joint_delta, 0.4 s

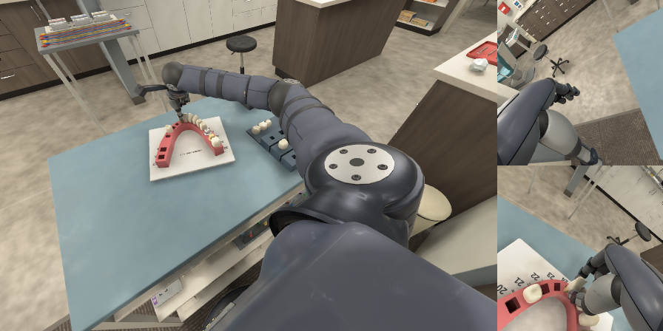R joints 67 48 -66 74 45 -68 54, 684 -384 85, 0 0 -100, 90 -43 0, 5, tips 16 33 124, 16 61 125, 6 45 62, -10 43 56, -22 42 51. L joints 87 61 -55 127 75 -100 59, 460 240 310, 0 0 -100, -100 0 0, 96, tips 15 12 123, 21 -106 124, 4 -106 125, -13 -107 122, -28 -104 102. Torso joints 719. Base. Head -52 52. Camera 97 -59 564, 38 -48 -79, -78 -62 0

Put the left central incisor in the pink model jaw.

R490498499497494510505495t502513496i502487496r500500500l500500500 B500500500
